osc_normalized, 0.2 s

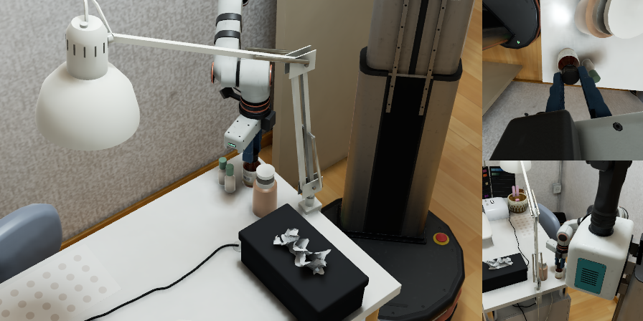R 252 -352 96, 1 0 -100, 93 -36 1, 26. Camera 1530 -209 1348, -70 -9 -71, -13 99 0

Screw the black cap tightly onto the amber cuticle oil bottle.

[0.012, 0.012, -0.001, 0.004, -0.004, -0.312, 0.99]
